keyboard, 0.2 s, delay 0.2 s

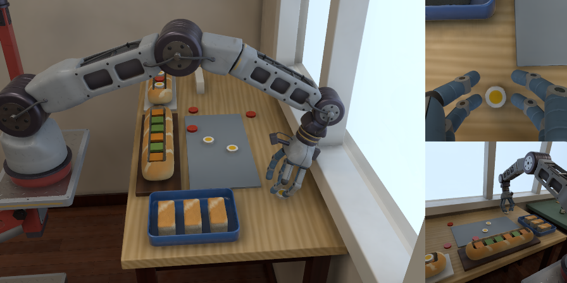R 176 738 953, -40 92 -3, -9 0 100, 41, tips 18 -29 147, 18 28 146, -18 29 147, -18 -28 147. Base. Camera 779, 0 54 84, 100 0 0

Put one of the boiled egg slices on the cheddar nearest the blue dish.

> f7 z4
